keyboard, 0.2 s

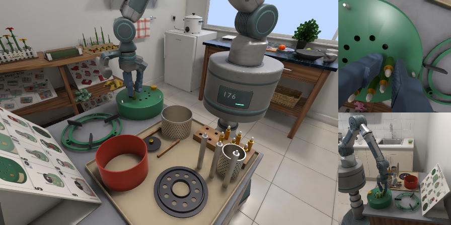R -153 346 656, 1 100 0, -68 1 -73, 21. Base. Camera 454, 1 56 83, 100 -2 0

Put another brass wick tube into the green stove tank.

> r30
